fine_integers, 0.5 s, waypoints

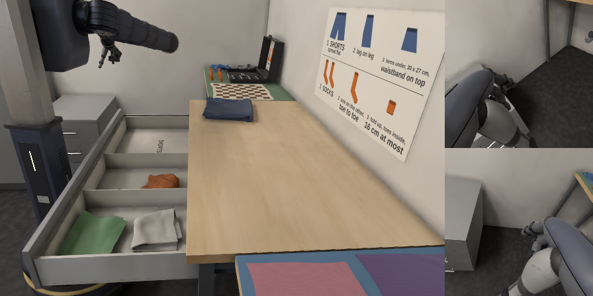R 480 -7 305, 6 37 -93, 99 -15 0, 72, tips 15 -12 123, 15 106 124, 6 43 74, -10 40 66, -21 39 60. L 471 189 305, -5 -37 -93, -99 13 0, 72, tips 15 12 123, 15 -106 124, 6 -44 74, -10 -40 66, -21 -39 60. Base. Camera -1039 -778 624, 89 8 -45, 11 -99 4
48010,-722,30499,-21704,-18624,-4233,7169,1472,-1234,12293,1542,10562,12366,630,4308,7443,-955,4000,6617,-2095,3925,5964,47053,18903,30466,18637,-21300,3595,7224,1541,1248,12290,1530,-10567,12368,614,-4384,7408,-952,-3981,6626,-2101,-3884,5968,0,0,0

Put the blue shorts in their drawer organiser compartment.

48064,-882,30475,-21696,-18615,-4229,7154,1467,-1242,12313,1572,10573,12350,632,4307,7433,-957,4004,6631,-2076,3924,5966,47137,18792,30439,18637,-21301,3582,7182,1555,1179,12330,1521,-10595,12392,616,-4383,7398,-955,-3992,6616,-2080,-3882,5955,3544,-423,-2376
